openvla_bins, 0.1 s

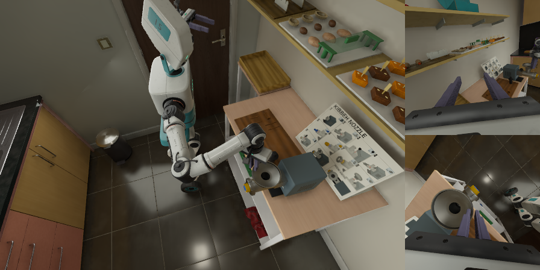R 240 147 898, 19 59 79, -77 -40 49, 13. L 40 -624 1100, 91 39 -17, -42 80 -43, 69. Base. Camera 1075, -10 -57 -82

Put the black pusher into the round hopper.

127 124 124 128 128 128 26 128 128 128 128 128 128 137 128 128 128
